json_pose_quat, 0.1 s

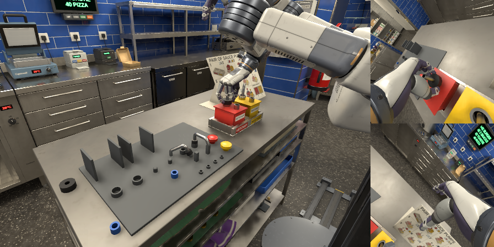R 622 -125 445, 0 0 -100, 100 0 0, 96, tips 15 -12 123, 21 106 124, 4 106 125, -13 107 122, -28 104 102. L 489 16 132, 0 0 -100, -70 -71 0, 34, tips 15 -22 124, 24 -71 125, 6 -70 125, -10 -43 56, -22 -42 51. Base. Camera 233 792 421, 46 -77 -45, -86 -51 0
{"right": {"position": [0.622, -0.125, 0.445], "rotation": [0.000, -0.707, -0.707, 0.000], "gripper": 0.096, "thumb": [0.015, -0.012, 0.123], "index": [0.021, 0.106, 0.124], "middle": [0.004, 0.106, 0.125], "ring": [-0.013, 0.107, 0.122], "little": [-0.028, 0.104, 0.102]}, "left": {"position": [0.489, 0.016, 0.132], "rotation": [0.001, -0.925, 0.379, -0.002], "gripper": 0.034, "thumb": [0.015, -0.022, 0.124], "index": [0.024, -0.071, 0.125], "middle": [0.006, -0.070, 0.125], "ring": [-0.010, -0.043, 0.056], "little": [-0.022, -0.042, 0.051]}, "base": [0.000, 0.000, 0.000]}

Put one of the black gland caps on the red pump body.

{"right": {"position": [0.623, -0.125, 0.445]}, "left": {"position": [0.489, 0.016, 0.131], "rotation": [-0.002, -0.885, 0.466, 0.001], "gripper": 0.019, "thumb": [0.017, -0.044, 0.118], "index": [0.023, -0.059, 0.122], "middle": [0.006, -0.060, 0.121], "little": [-0.021, -0.041, 0.051]}}
